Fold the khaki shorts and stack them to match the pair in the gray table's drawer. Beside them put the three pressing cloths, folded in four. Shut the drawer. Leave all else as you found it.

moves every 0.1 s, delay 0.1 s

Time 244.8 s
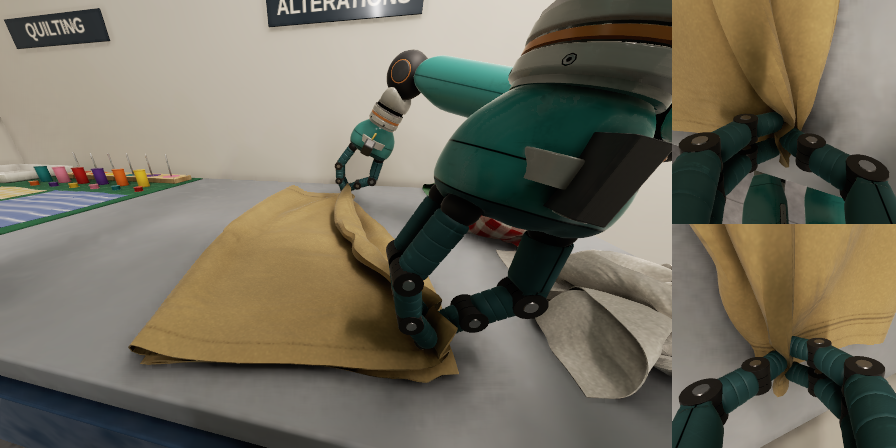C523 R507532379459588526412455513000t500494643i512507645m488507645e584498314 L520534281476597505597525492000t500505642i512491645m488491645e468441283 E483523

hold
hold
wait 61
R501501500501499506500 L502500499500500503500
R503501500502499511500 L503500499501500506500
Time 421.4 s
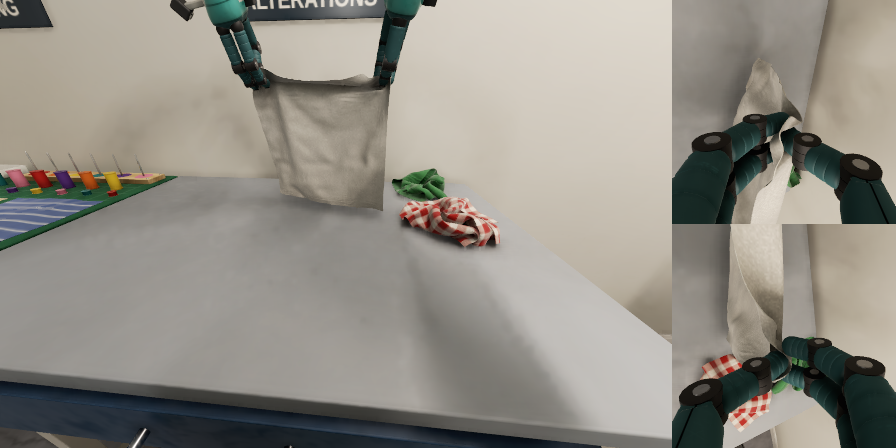C529 R522494368492587549515453587000t500495642i512507645m488503644e582451290 L464494375517587546501453588000t500503643i512497646m488498646e411426289 E506529

R497519459498500501500e523502493 L496519459498501499500e481490484
R496519456497499500500e520503493 L496518456497500500500e482491484
R496518456496499500500e516504494 L497518456496500501500e479500487
R496518460495500500500e513504495 L496518459496501500500
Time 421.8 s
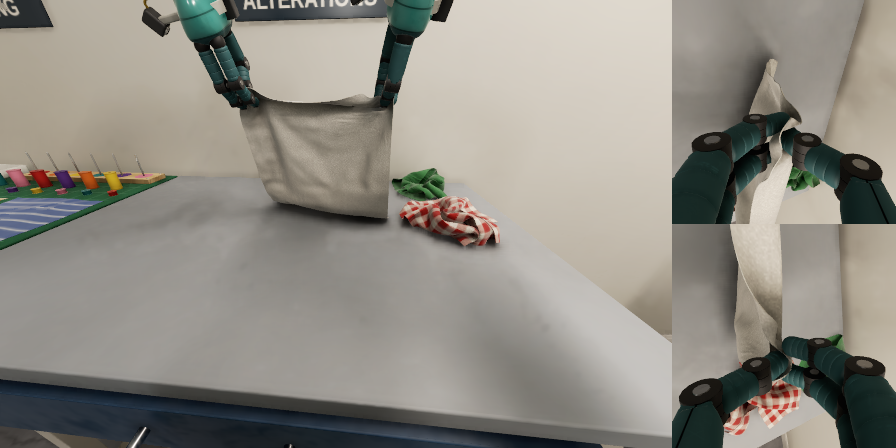C529 R520502350491589546515456589000t500495642i512507645m488503644e591453287 L463501356517589543502456590000t500503643i512497646m488498646e402423282 E506529

R496518464495500500500e510505496 L496518463495501500500
R496517467495499501500e508506497 L497516466495501500500e487504493
R497516468495499501500e507505497 L498517468495501501500e486510495
R497519469495499500500 L497519469495501501500
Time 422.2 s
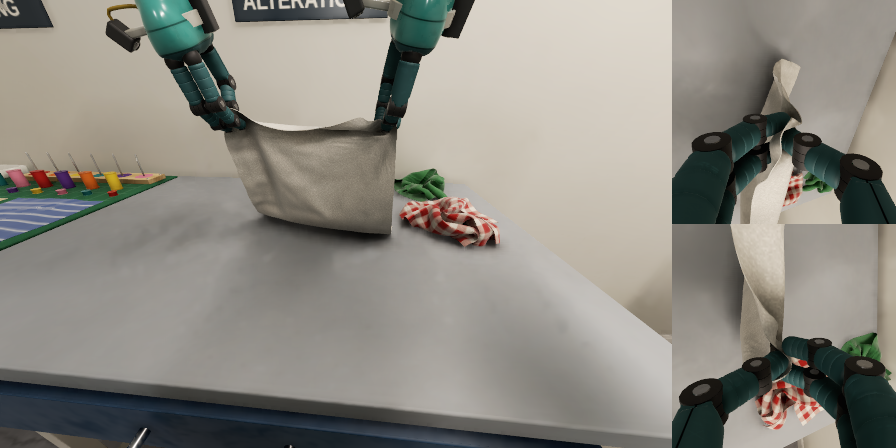C529 R519510334490591539514462592000t500495642i512507645m488503644e595455285 L461509341517591537503462593000t500503643i512497646m488498646e395426279 E506529

R497518470495499500500 L497517470495501500500
R497518471493499501500 L497518470493501500500
R497519472492499501500 L498520471492501501500
R497520473492499501500 L498520472491501501500
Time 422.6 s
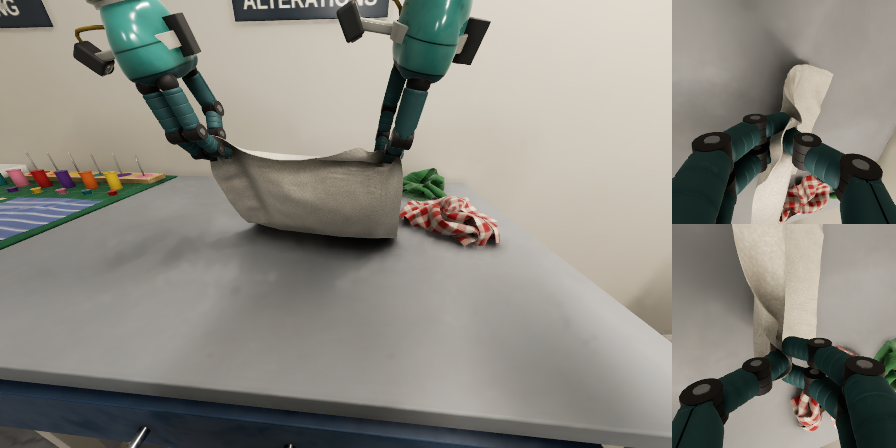C529 R518518321488595531513471595000t500495642i512507645m488503644e597459285 L460517327517595528505471596000t500503643i512497646m488498646e392428278 E506529

R497521473491499501500t500519489 L497520473491501501500
R497520474491499501500 L497520474491501501500
R497519475491498501500m500485492e500508500 L498520475491501501500e502503504
R498519478491498501500 L498518478491502501500
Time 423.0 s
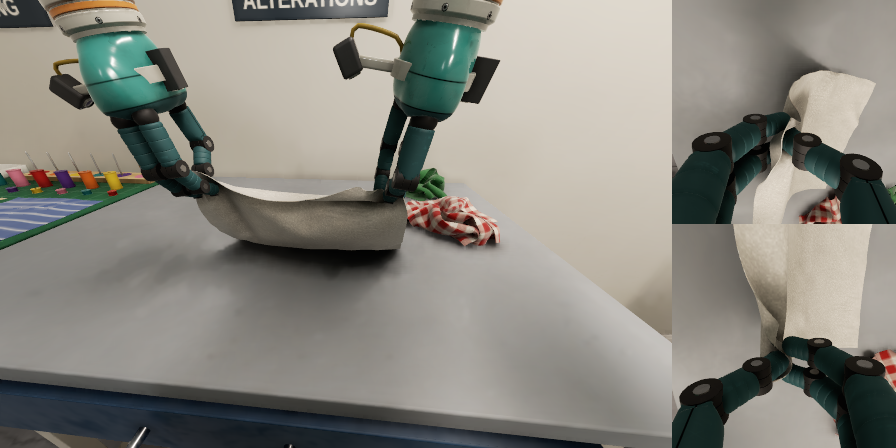C529 R516527309487597518512484598000t500495642i512507645m488504644e597463285 L459526316516598515506484599000t500503643i512497646m488498646e391431279 E506529

R499517481491499501500 L498516480491502501500e500509505
R498516482491499501500 L498516482491501501500e497513505
R498515483491498501500 L498515484491501500500e499512505
R499516484491498501500 L499516484491501500500e501510506
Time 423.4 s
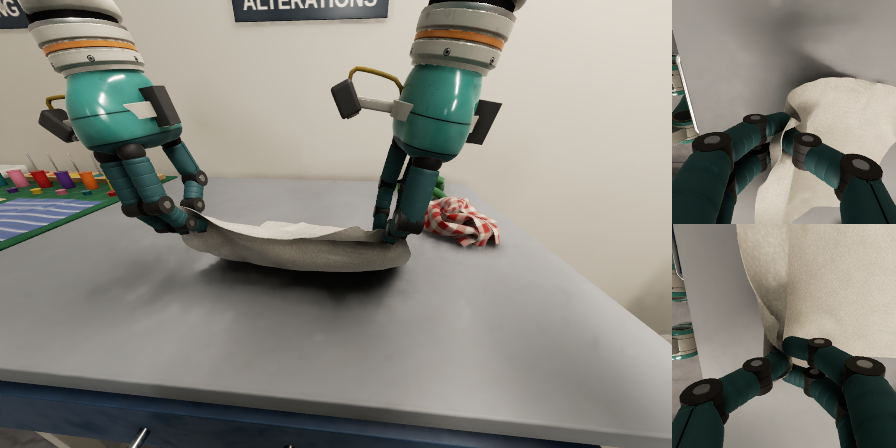C529 R516534301485599504509497600000t500495642i512507645m488504645e597468285 L458534307515599501509497600000t500503643i512497646m488498646e391435281 E506529

R499514486492499500500 L499514485492501501500
R499508492495500500500 L499508491495501501500
hold
R500500499
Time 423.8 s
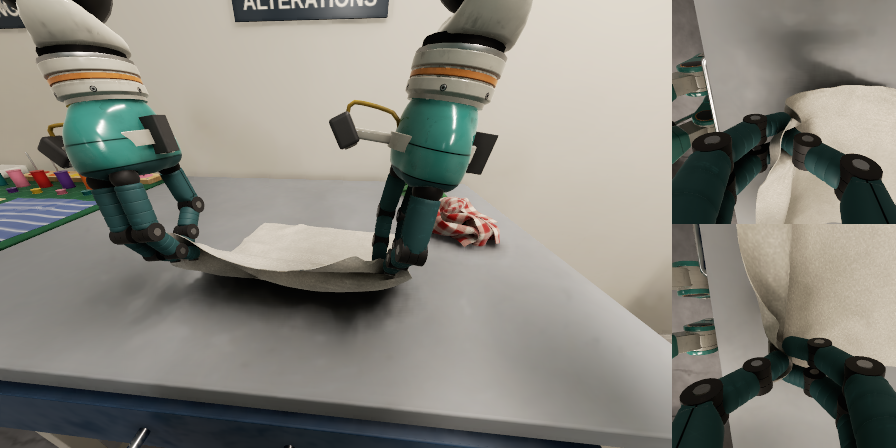C529 R515538297485599496509505599000t500495642i512507645m488504645e597471285 L457538303514599493510505599000t500503643i512497646m488498645e392438282 E506529

hold
hold
R503500513497500500500 L502500515498502500500
R505499525495501501500 L503499530495503501500
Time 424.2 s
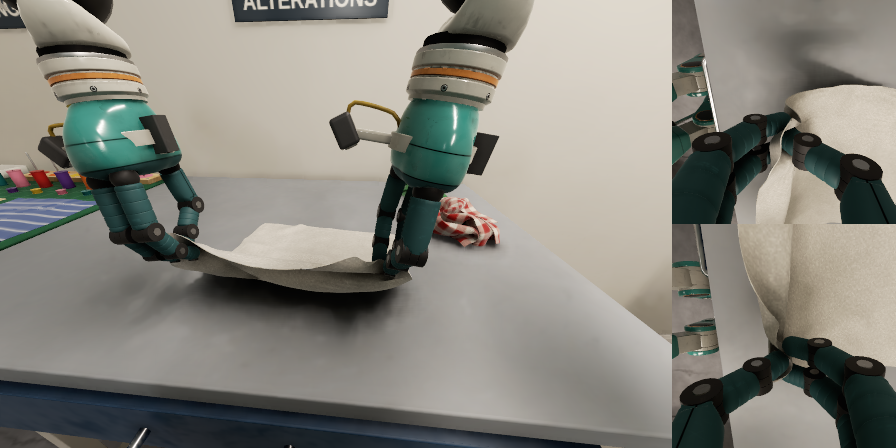C529 R516538300485599494509508599000t500495642i512507645m488504645e597471285 L458537307514599491512507599000t500503643i512497646m488498645e393438284 E506529

R506499529494502501500 L504499535493503501500
R506499528494502501500 L505500534494504501500
R506501526494501501500t500519489 L505501531494504501500
R506503524494501501500 L504503529494503501500
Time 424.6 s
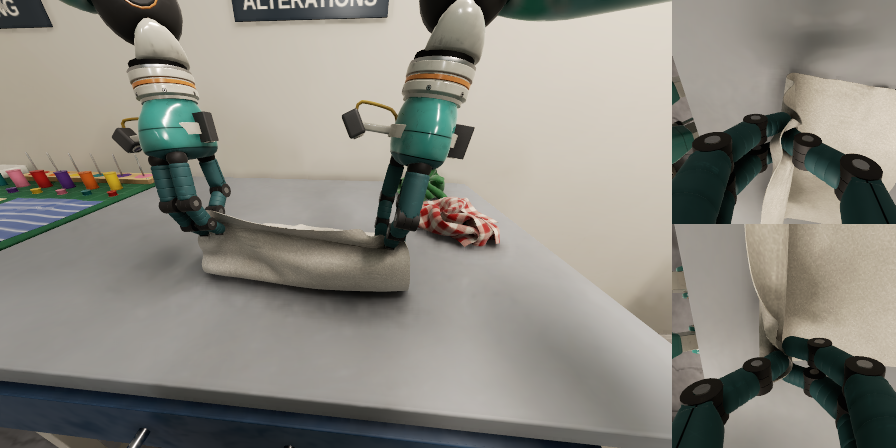C529 R518538312483597485511517598000t500495642i512507645m488504645e595472286 L460537321512597480517518597000t500503643i512497646m488498645e401443291 E506529

R505504523495502501500 L504504529495503501500
R505504523495502500500 L504505528496503501500
R505505522495501500500 L504505526495502501500
R505506521495501501500 L504506525495502501500
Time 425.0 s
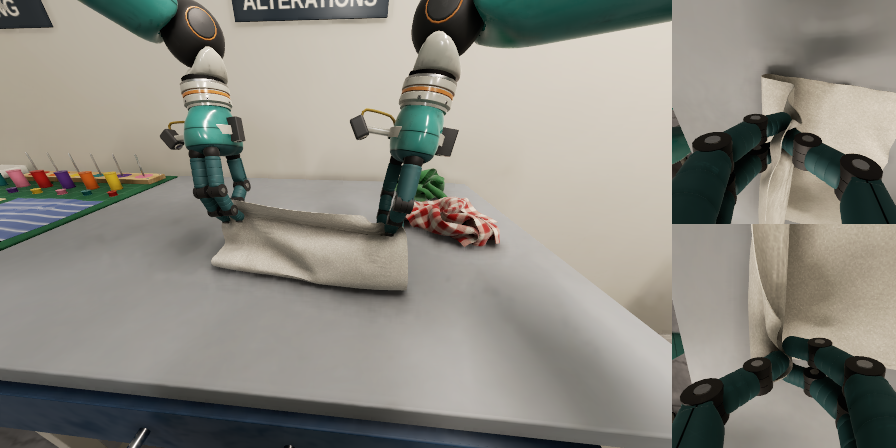C529 R520540320482596478513524596000t500495642i512507645m488504645e589475288 L462539331510596473520525595000t500503643i512498646m488498645e410450298 E506529

R504508519496501501500 L503508523496502501500
R504510517497501500500 L503509521497502501500
R504511516497501500500 L503510520498502501500
R504511515497501501500 L503511518498502501500
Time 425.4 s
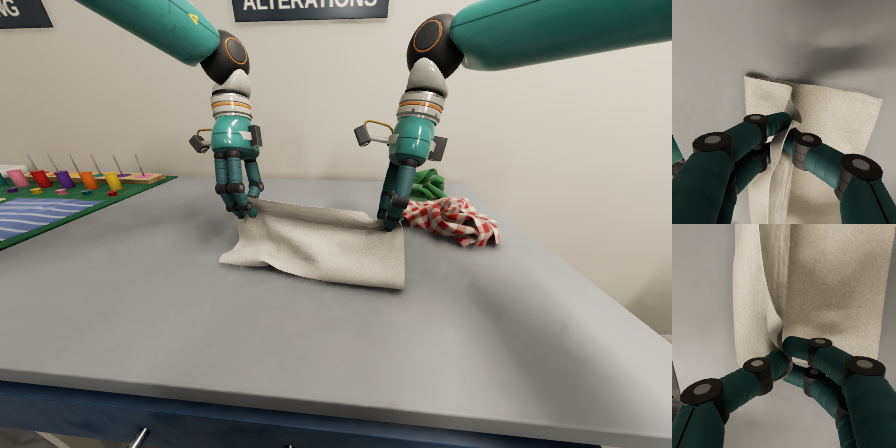C529 R522544328480594472514530594000t500495642i512507645m488504645e583478290 L463543340508594467523530593000t500503643i512498646m488498645e421458302 E506529

R503512515498501501500 L502512517497501501500
R503512514498500500500i500482491 L502512517498501501500
R503512513498500500500 L502512516499501501500
R503511511 L502511514499501500500
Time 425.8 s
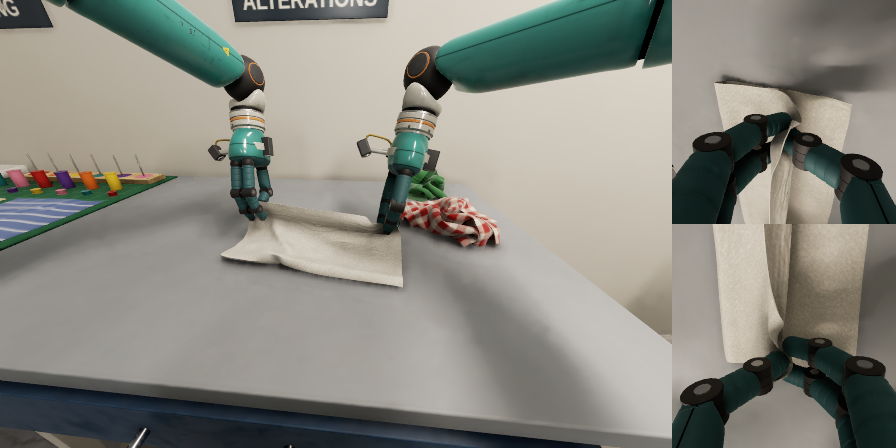C529 R523549334479593469514534593000t500495642i512507645m488504645e576481291 L465548347506593464524534591000t500503643i512498646m488498645e432467305 E506529

R502507506 L501507508499501500500
hold
hold
hold
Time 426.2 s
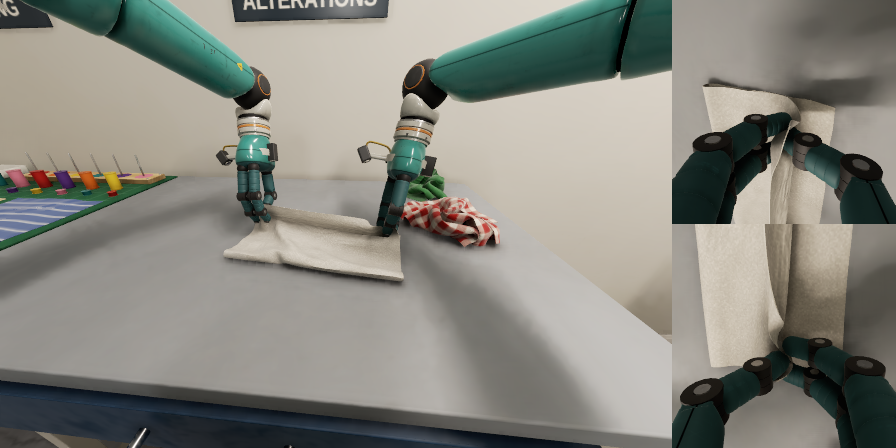C529 R523551336479593469514534593000t500495642i512507645m488504645e574482291 L465550349506592463525535590000t500503643i512498646m488498645e436471305 E506529

R501500501499500500500
L500500501
R501502503501500498500 L501502502501499501500
R502504505502500497500 L502504504503499502500
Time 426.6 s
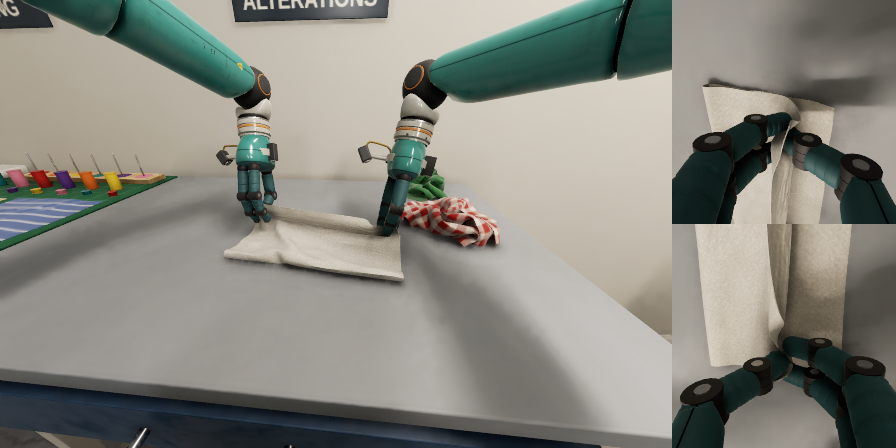C529 R523551336480593469515534593000t500495642i512507645m488504645e573482291 L465550350506593463524534591000t500503643i512498646m488498645e437472305 E506529

R503505506502500497500 L503504505503499502500
R503505506502500497500 L503504506503499501500
R503505506502500497500 L503505505503500501500
R503504506502500498500 L503505505503500502500t500479487i500518490
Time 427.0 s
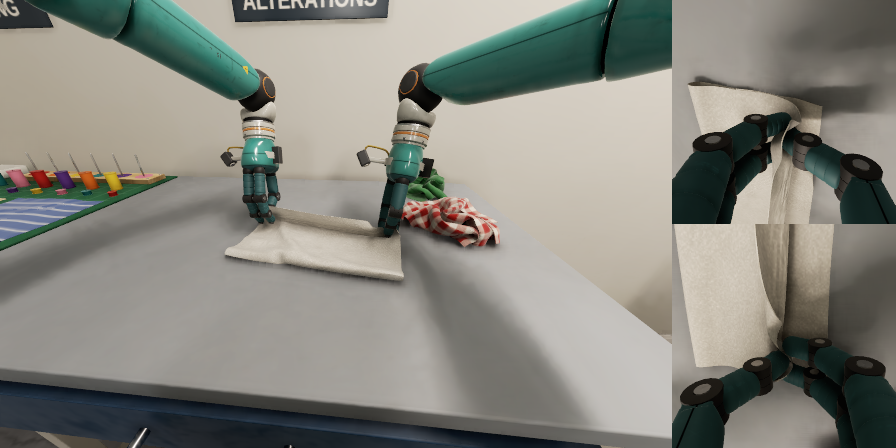C529 R525553339484595472516531594000t500495642i512507645m488504645e570483292 L467553352504594468523531592000t500503643i512498646m488498646e438472305 E506529

R502503504t500512493i500488494m500490494 L502503504t500486491i500511493m500511493
R502501503501500499500t500500499i500498499m500501499 L501501503501499500500t500497498i500501498m500501498
R501500504503500499500t500487503i500510501m500513502 L500500504503500499500t500514502i500485501m500485501
R501498505505500499500t500489504i500507502m500510502 L500499506505500499500t500509503i500492502m500492502
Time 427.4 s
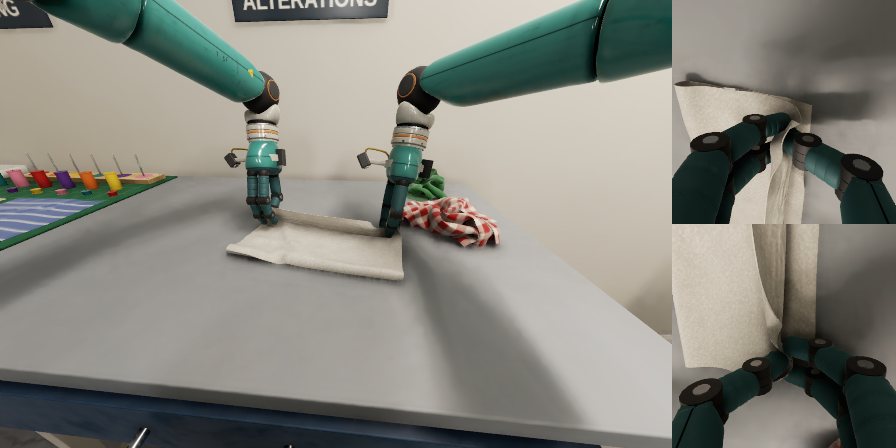C529 R525554341485596475516528595000t500493643i512508645m488507645e569482292 L467553354504596471522528594000t500505643i512495645m488494646e439472305 E506529

R502499507506500499500t500485504i500513502m500514502e506494501 L502498508505500499500t500518503i500484502m500484501
R502499510506500499500t500492501i500507501m500508501e502494501 L503499510506500499500t500510501i500490500m500491500
R502498512506500499500t500496500m500504500e502495501 L503499511507500499500t500507500i500493500
R502496512507500498500t500499500i500502500m500502500 L502496511507500498500m500498500
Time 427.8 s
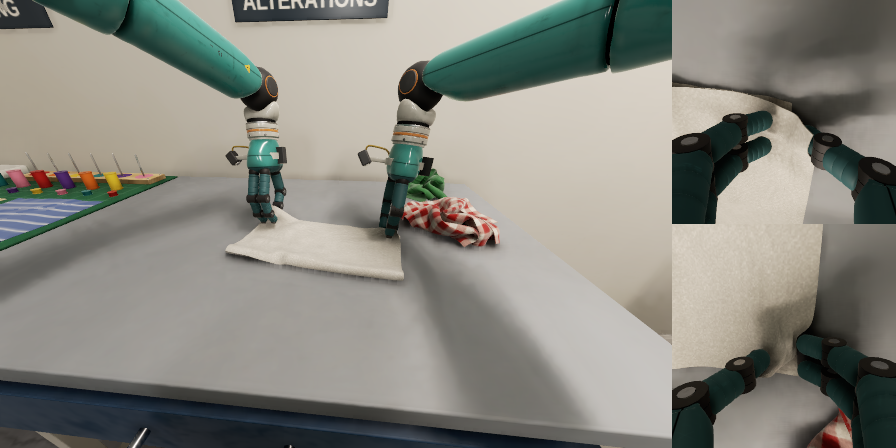C529 R526554345487598483517519597023t500479646i512519647m488519647e571480292 L468553358505598480522519596023t500521646i512481646m488481646e437470305 E506529

R502488510506500499500t500499500 L502488509506500498500i500499500m500499500
R501480507505500499500 L502480508505500499500e496481500
R501486503 L502486504
R500495501
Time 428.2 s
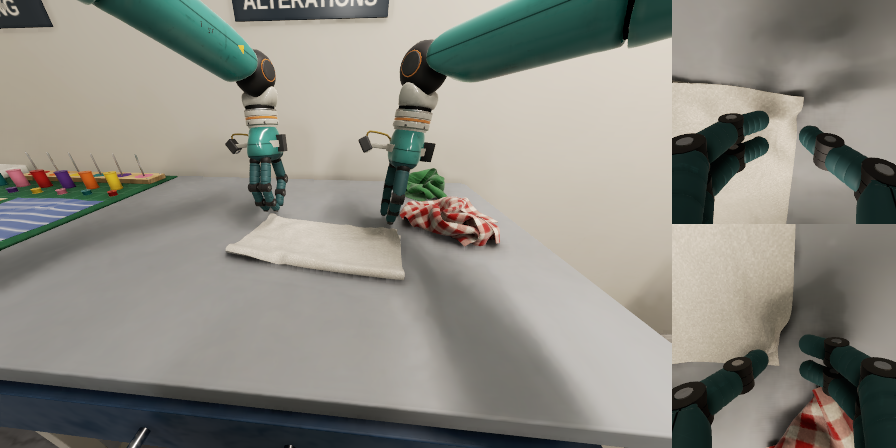C529 R527548349488599491517511598024t500479646i512520647m488520647e573476292 L469547362507599487523511597024t500521646i512480647m488480646e435464305 E506529

hold
R499500500
hold
L500499500
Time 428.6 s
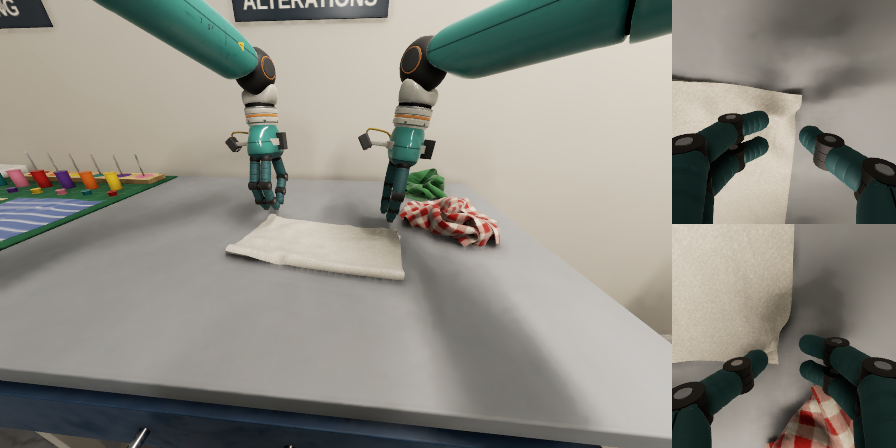C529 R527548349488599490517512598024t500479646i512520647m488520647e573476292 L469547362507599486523512597024t500521646i512480647m488480646e435464305 E506529

L500499500
L500499500
hold
hold
R506487493501495500500t500497500i500504500m500504500 L496488495501500499500t500504500i500496500m500496500
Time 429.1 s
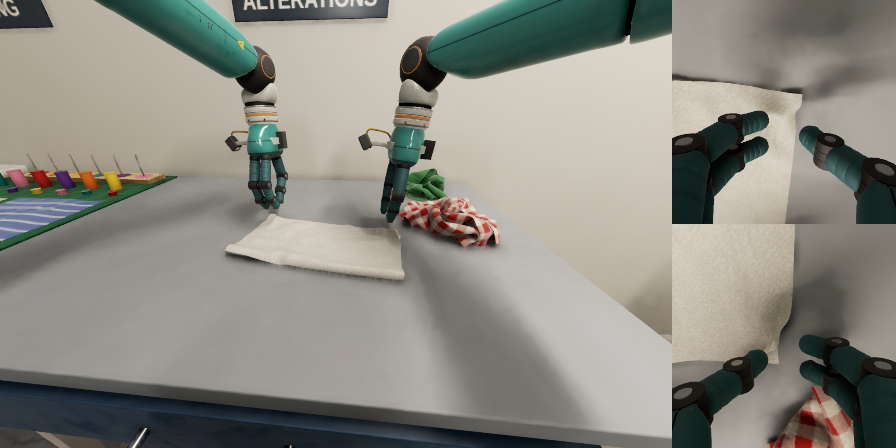C529 R527548349488599490517512598024t500479646i512520647m488520647e573476292 L469547362507599486523512597024t500521646i512480647m488480646e435464305 E506529

R512474488503490500500t500492500i500508500m500508500 L491477490502499497500t500508500i500492500m500492500
R515467486503488500500 L489471487503499497500
R514470485503487500500 L490473486502499497500t500505500
R514469486503487500500 L490472488502499497500
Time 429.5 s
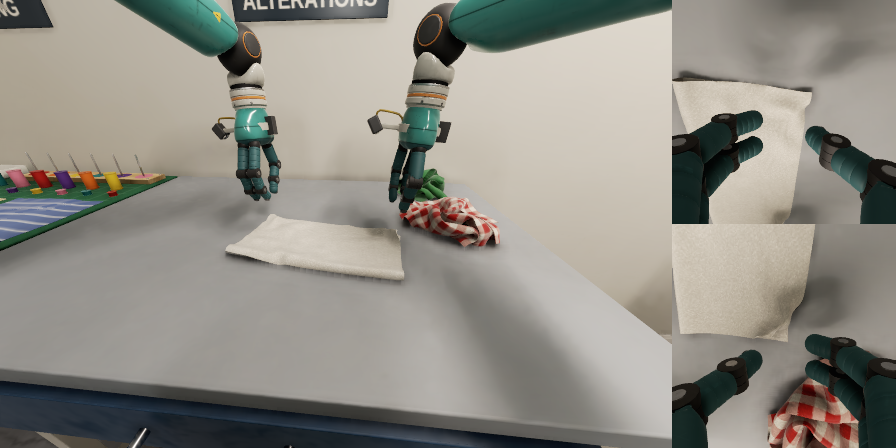C529 R532537344490599492503508600038t500472646i512527647m488527647e586469290 L465537357510599490522508597037t500528646i512473647m488474646e422452302 E506529

R514471487502488500500 L491474489502499497500
R509482492501493500500 L495484493501499498500
hold
hold
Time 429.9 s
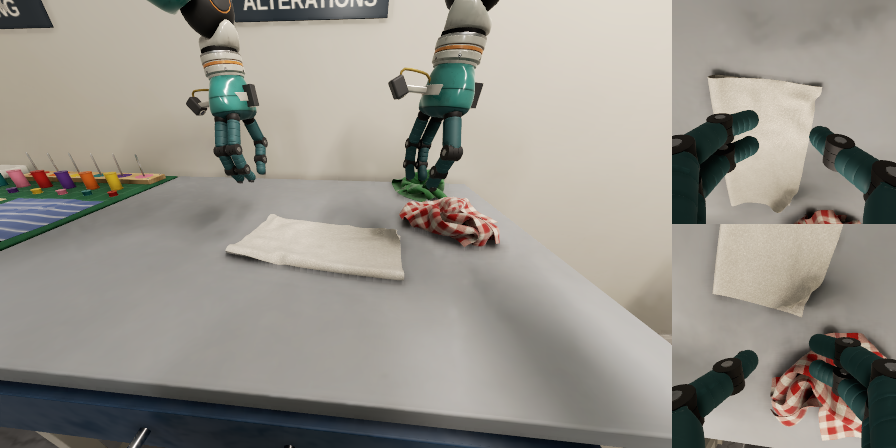C529 R537528339491599495489504599040t500471646i512528647m488528647e592465287 L462528354514599493521504598040t500529646i512472647m488472646e415446299 E506529

hold
hold
hold
hold
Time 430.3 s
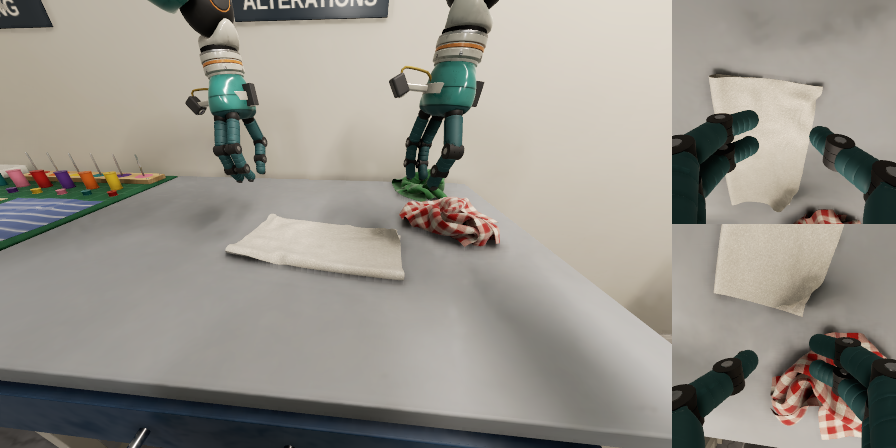C529 R537528339491599494489505599040t500471646i512528647m488528647e592465287 L462529354514599492521505598040t500529646i512472647m488472646e415446299 E506529

R499500500 L500501500
hold
hold
hold
R491502499501492500500t500494500i500506500m500506500 L494499495500499498500t500502500i500498500m500498500
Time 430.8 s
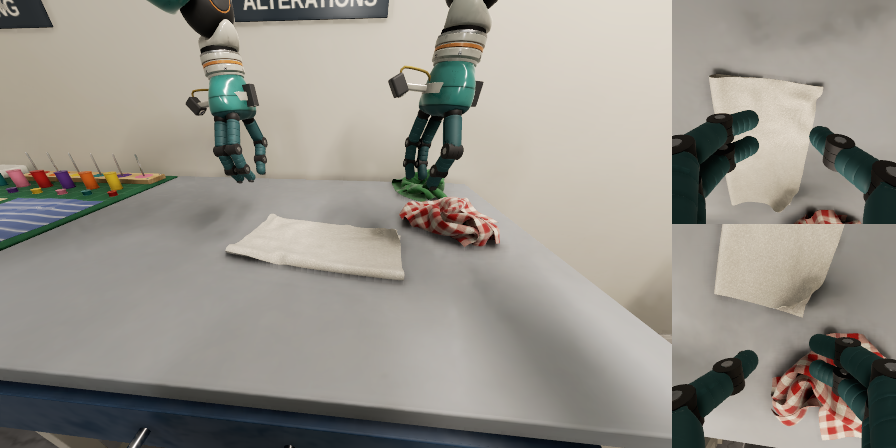C529 R536528339491599494489505599040t500471646i512528647m488528647e592465287 L462529354514599492521505598040t500529646i512472647m488472646e415446299 E506529

R482503498501485499500e487498506 L489498490501498497500
R478504498502482499500 L486497488502498496500m500498500
R478504498502482499500 L487497488502498496500
R479504498502482499500 L488497488501498496500
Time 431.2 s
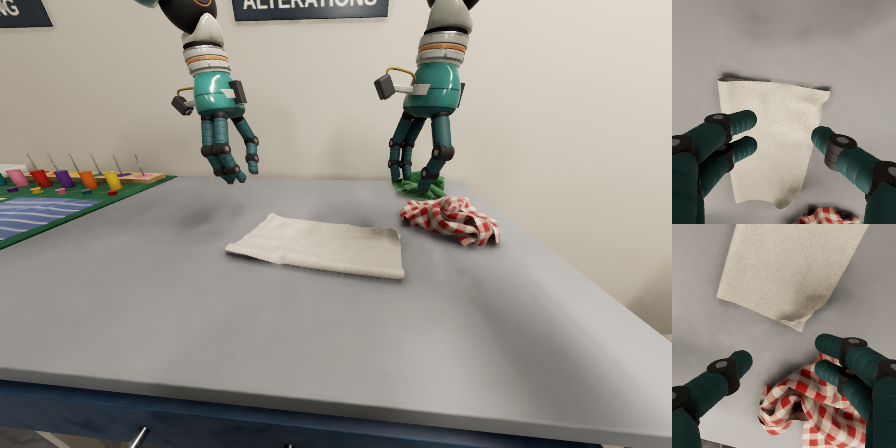C529 R529529339493600494468503595051t500465646i512533647m488533647e586465290 L458527350518598495518502598043t500531646i512471647m488471646e406444294 E506529

R479505498501482499500 L487498488501498496500
R479505497501482499500 L487498488501498496500
R478504497502483499500 L487498488501498496500
R479504498502483500500 L487497488502498496500
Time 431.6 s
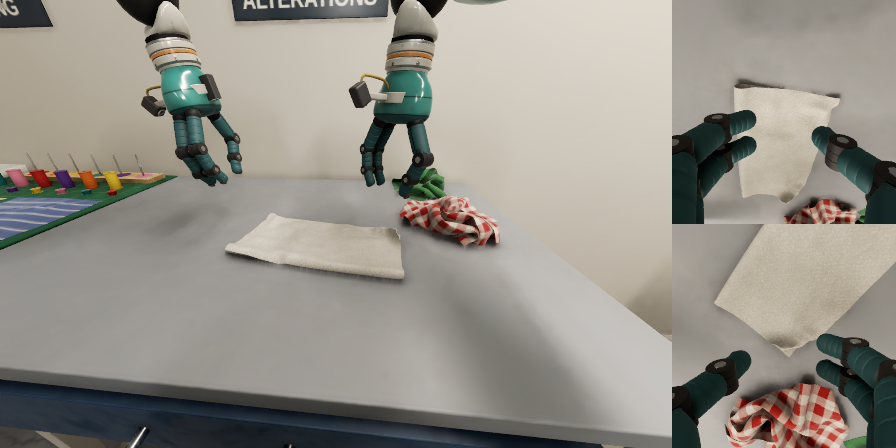C529 R520530337496600495444502583051t500465646i512533647m488534647e578466292 L453526345524597497515499599044t500531646i512470647m488470646e396443288 E506529

R479505498502482500500 L487498488502498496500
R479505498502482499500 L487498488501498496500e483496485
R479505498502483499500 L487498488501498496500
R479504498501483499500 L488497488501498496500
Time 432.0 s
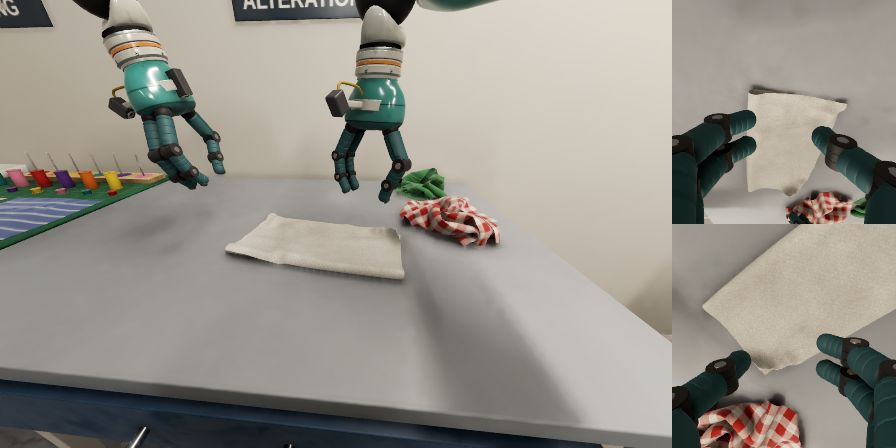C529 R511533337498600497424500565051t500465646i512533647m488534647e570468294 L447525339530595501512495599044t500531646i512470647m488470646e388441281 E506529

R479505497501482499500 L487498488501498496500
R479504497502482499500e482499502 L487498488501498496500
R479504497502483500500e482498502 L487498488501497496500
R479504498502483500500 L488498488502497496500
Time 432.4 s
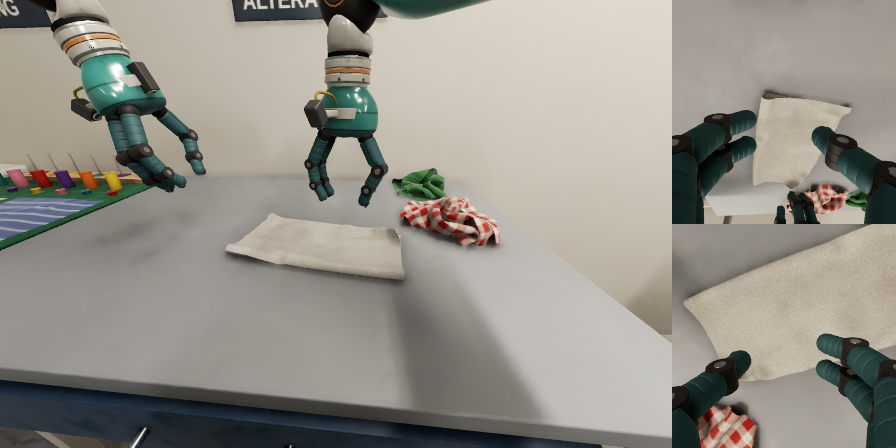C529 R501535335499600498409500542051t500465646i512533647m488534647e562468294 L441524334536593504508493599044t500531646i512470647m488470646e381442273 E506529

R480504498502484499500 L489498489502498496500
R488503498501490499500 L493499494
R496501500500496500500 L497499498
hold
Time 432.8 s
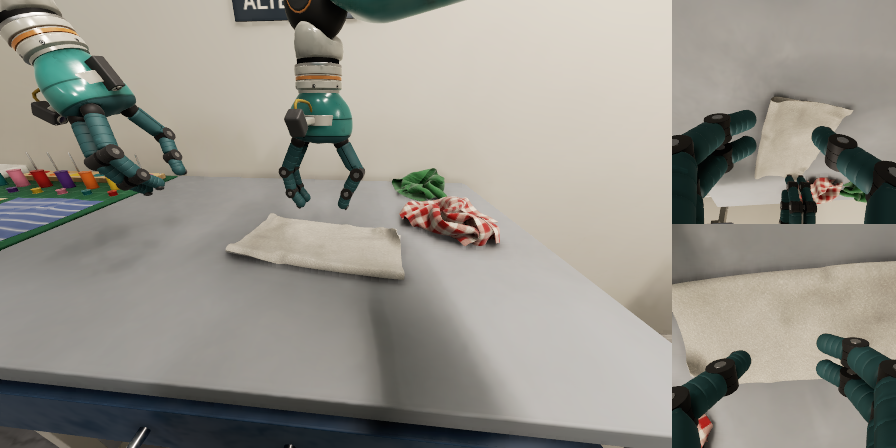C529 R495536335501600500403501524051t500465646i512533647m488534647e557469295 L438524331539592507505490599044t500531646i512470647m488470646e377442268 E506529

hold
R498516500
R495532501
R495538502
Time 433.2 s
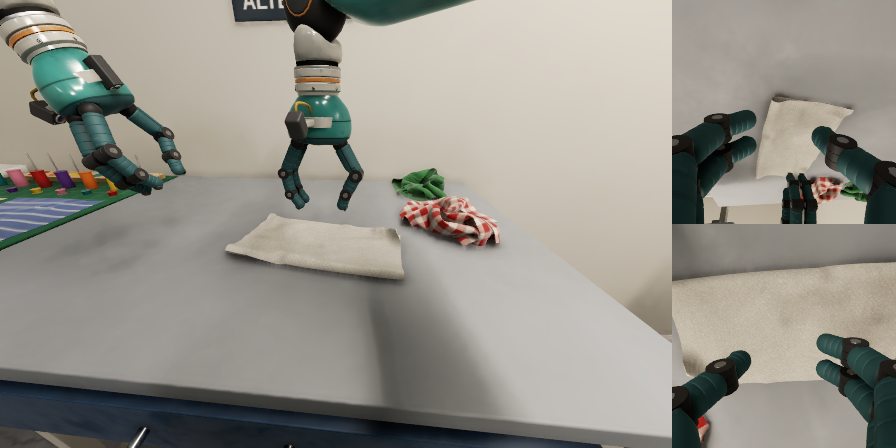C529 R494541335500600500403500524051t500465646i512533647m488534647e555473294 L437523331539592507505490599044t500531646i512470647m488470646e377442268 E506529

R495535502
R497527501500499500500
R499517500
R500508500501500500500
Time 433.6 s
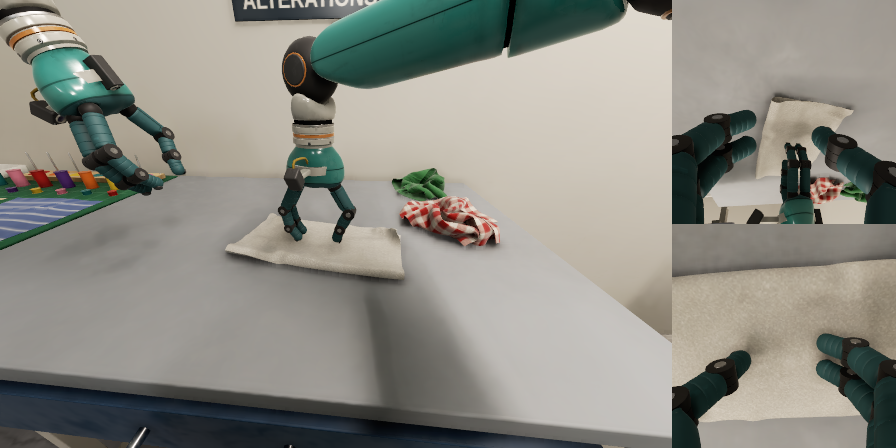C529 R492554335500600499403500523051t500465646i512533647m488534647e551480293 L437523331539592507505490599044t500531646i512470647m488470646e377442268 E506529

R500504500
R500502500
R500503500
Ri500501500
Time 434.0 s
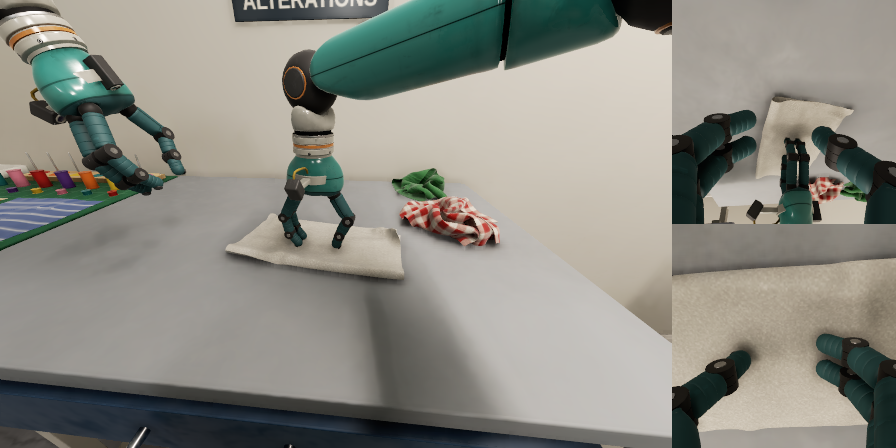C529 R492556335500600500403500523052t500465646i512533647m488533647e551480293 L437524331539592507505490599044t500531646i512470647m488470646e377442268 E506529

hold
Ri500502500m500501500
hold
Rt500503500i500498500m500498500
Rt500507498i500495499m500495499
Rt500514497i500490498m500489498
Rt500518495i500486497m500486497
Rt500517495i500486497m500486497
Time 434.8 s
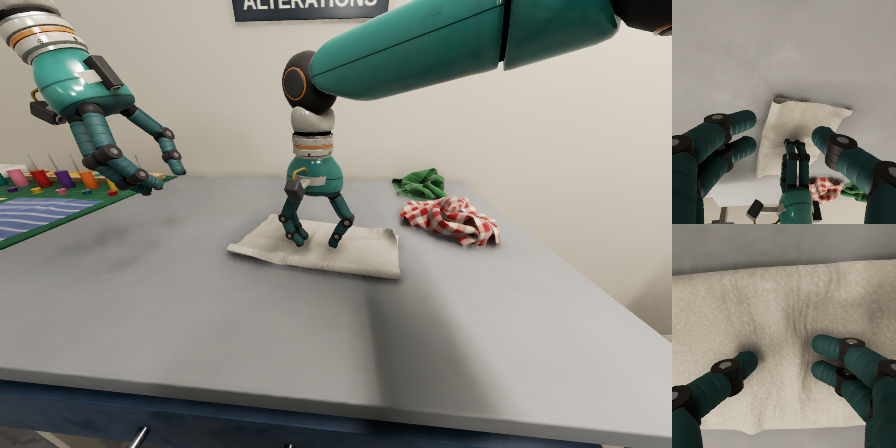C529 R492556335500600500403500523031t500477643i512525645m488525645e551481293 L437524331539592507505491599044t500531646i512470647m488470646e377442268 E506529

Rt500511497i500489498m500489498
Rt500504500i500494500m500494500
Rt500499502i500499501m500499501
Rt500497503i500500502m500500502
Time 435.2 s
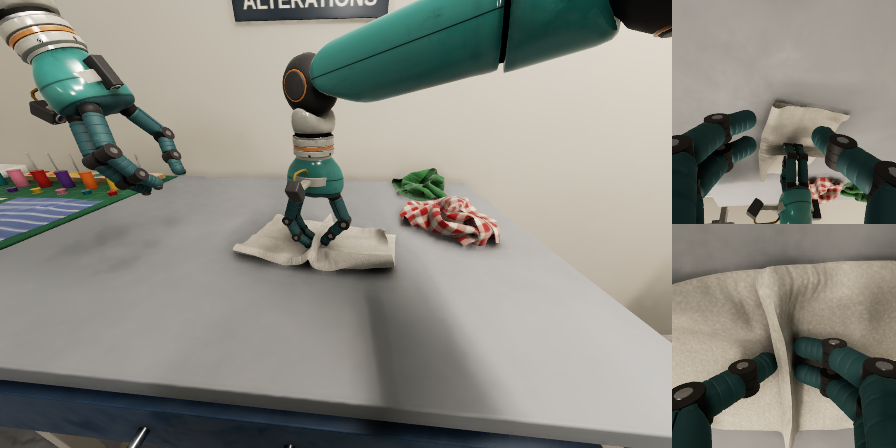C529 R492556335500600500403500523014t500485642i512516644m488515644e551481293 L438523331539592507505490599044t500531646i512470647m488470646e377442268 E506529

Rt500497503i500502502m500502502
Rt500499501i500500501m500500501
Rt500505499i500496500m500496500
Rt500508498i500494499m500494499
Rt500515494i500488496m500488496
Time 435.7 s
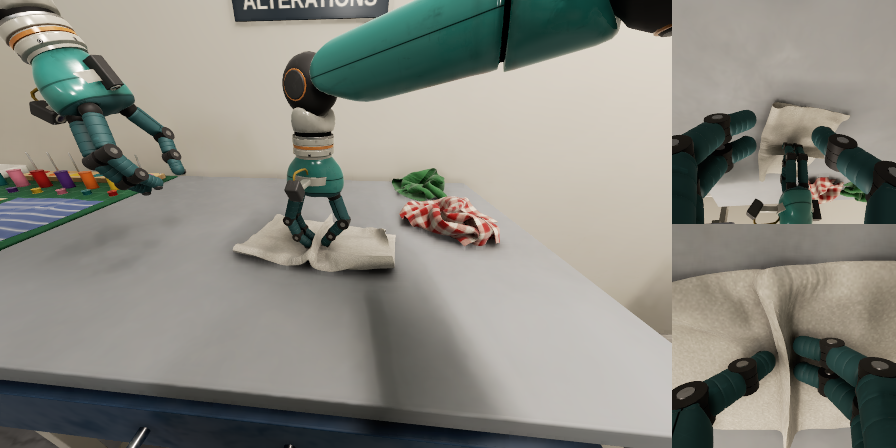C529 R492556335500600500403500523008t500487642i512513645m488513645e551481293 L437524331539592507505490599044t500531646i512470647m488470646e377442268 E506529

Rt500518492i500486494m500485494
Rt500516493i500486495m500486495
Rm500488495
Rt500514492i500487495m500486494
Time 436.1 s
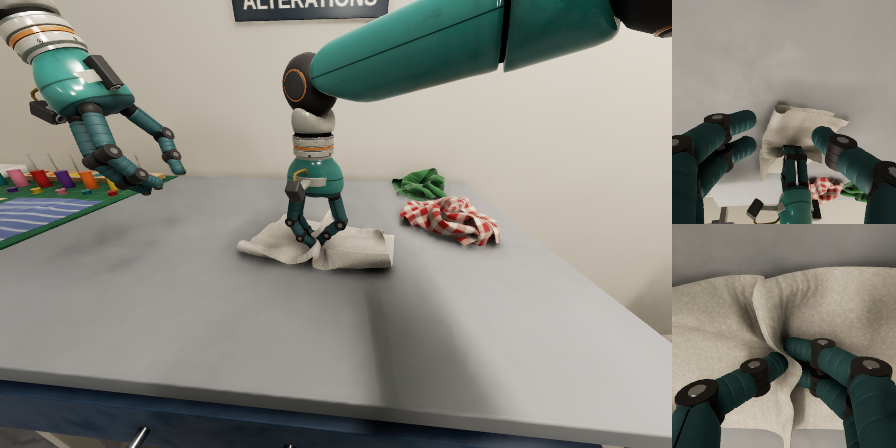C529 R492556335500600500403500523000t500495641i512508643m488508644e551481293 L437523331539592507505490599044t500531646i512470647m488470646e377442268 E506529

Rt500515492i500486494m500485494
Ri500486494
Rt500516491m500485493
Rt500517491i500485494
Ri500485493m500485493
hold
Rm500484492
Rt500518490
hold
R500500500i500484492
R500498500
R500495500
R500492500
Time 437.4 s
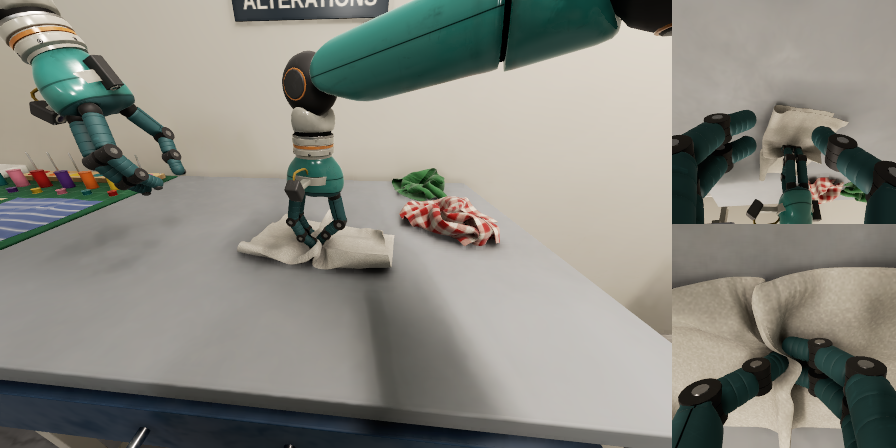C529 R492555335500600500403500523000t500495642i512507644m488507645e552480293 L437524331539592507505491599044t500531646i512470647m488470646e377442268 E506529

R500490500
R501485499e504488502
R501479497
R501475496
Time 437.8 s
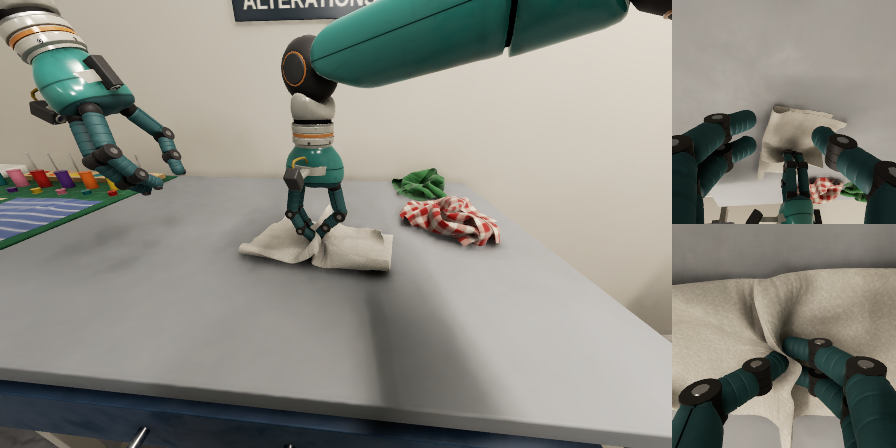C529 R493550335500600501403500523000t500495642i512507644m488507645e553475294 L438523331539592507505490599044t500531646i512470647m488470646e377442268 E506529

R502474496
R502474495
R502474494
R504473491499499500500
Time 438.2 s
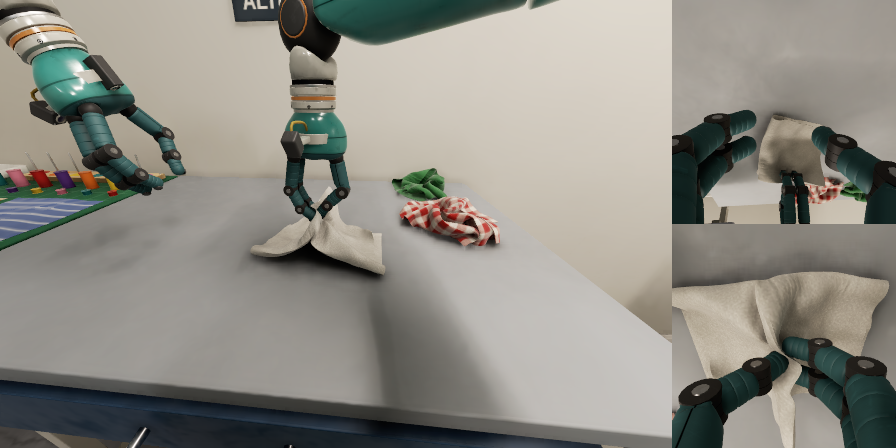C529 R493538333500600501403500523000t500495642i512507644m488507645e557470294 L437524331539592507505490599044t500531646i512470647m488470646e377442268 E506529

R507473487499498500500e515482500
R508472485500497500500m500483492
R508471484500497500500
R507472484499497500500
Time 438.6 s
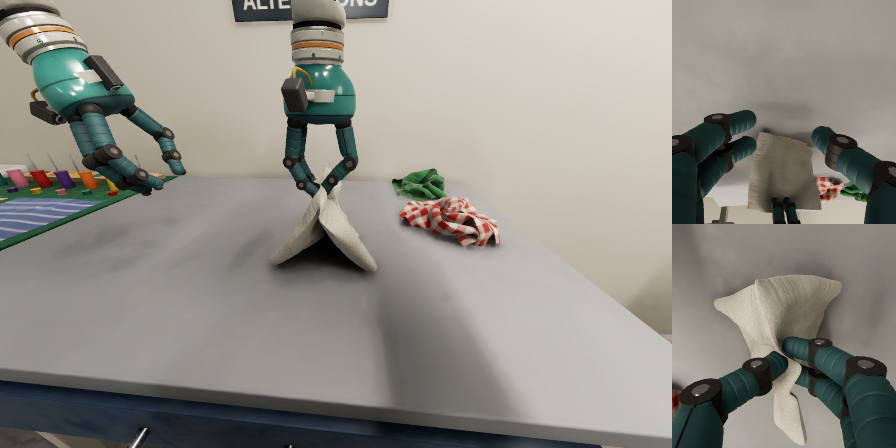C529 R496526327500600501402500520000t500495642i512507644m488507645e564462294 L437524331539592507505490599044t500531646i512470647m488470646e377442268 E506529

R507474485
R505484491500499500500
hold
hold
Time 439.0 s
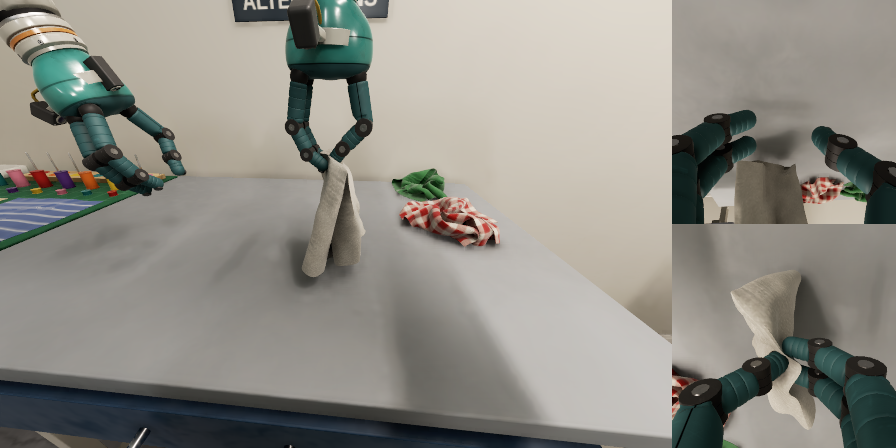C529 R499517322500600500402500517000t500495642i512507644m488507645e568458294 L437524331539592507505490599044t500531646i512470647m488470646e377442268 E506529

R499500500
hold
hold
hold
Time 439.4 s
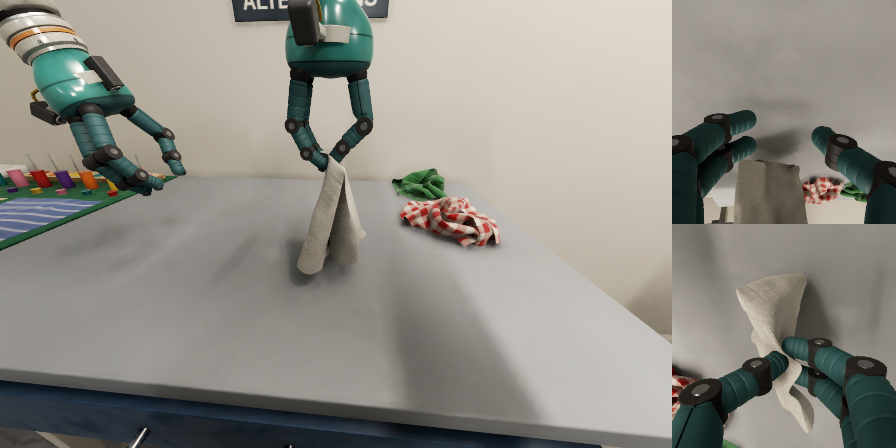C529 R499517322500600500402500517000t500495642i512507644m488507645e568458294 L437524331539592507505490599044t500531646i512470647m488470646e377442268 E506529

hold
hold
hold
hold
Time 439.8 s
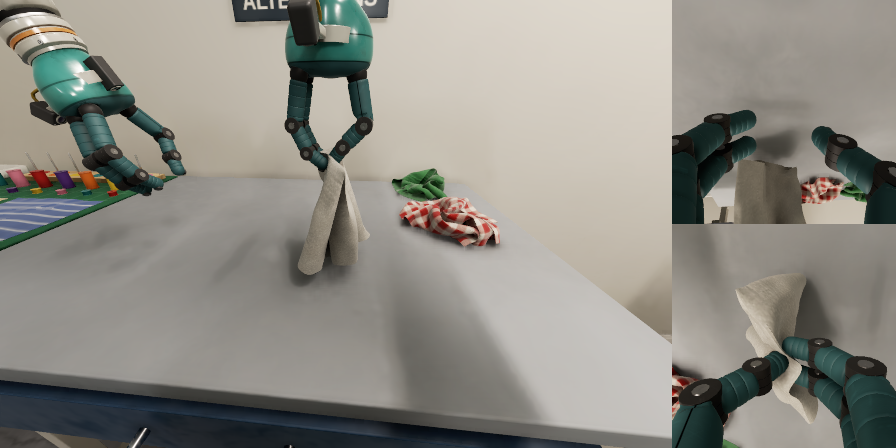C529 R499517322500600500402500517000t500495642i512507644m488507645e568458294 L437524331539592507505490599044t500531646i512470647m488470646e377442268 E506529

hold
hold
hold
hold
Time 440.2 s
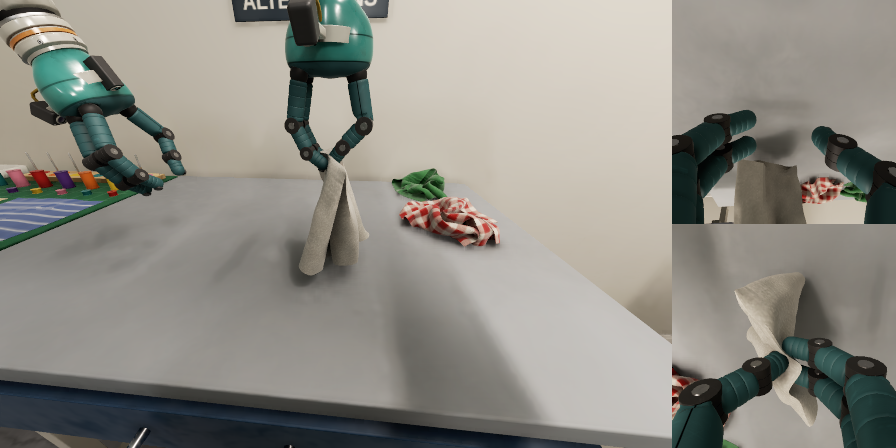C529 R499517322500600500402500517000t500495642i512507644m488507645e568458294 L437524331539592507505490599044t500531646i512470647m488470646e377442268 E506529

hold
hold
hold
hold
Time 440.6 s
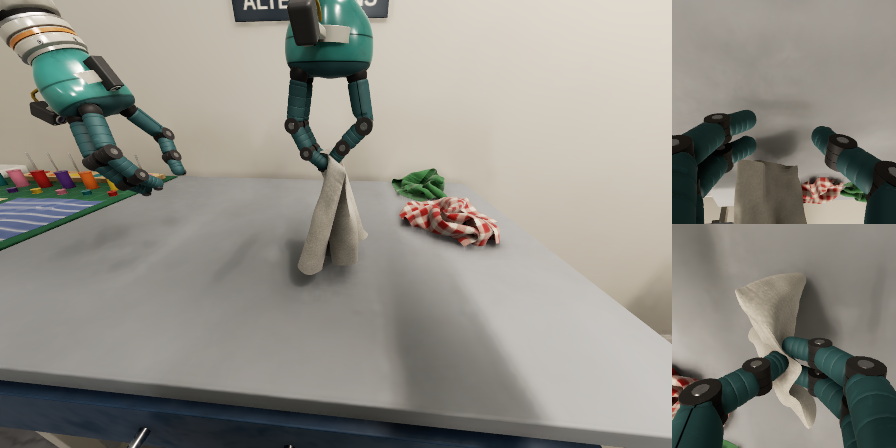C529 R499517322500600500402500517000t500495642i512507644m488507645e568458294 L437524331539592507505490599044t500531646i512470647m488470646e377442268 E506529

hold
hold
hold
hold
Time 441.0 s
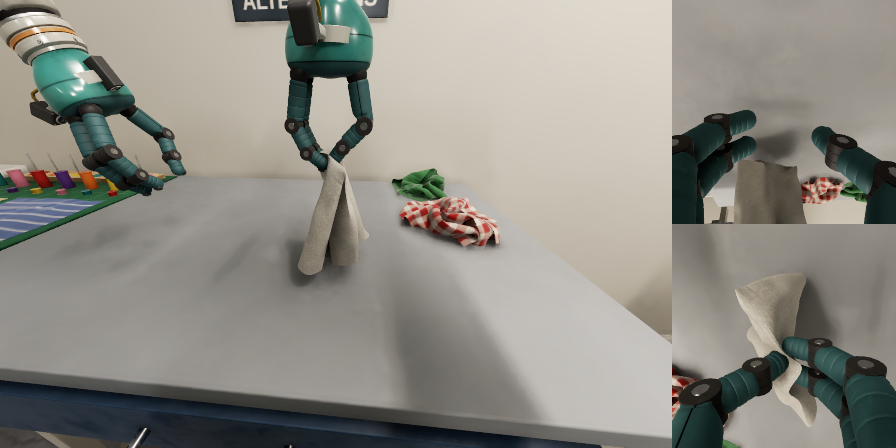C529 R499517322500600500402500517000t500495642i512507644m488507645e568458294 L437524331539592507505490599044t500531646i512470647m488470646e377442268 E506529

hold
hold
R510500486499498505500
R520500471499497510500
R525500465499497512500e553505487
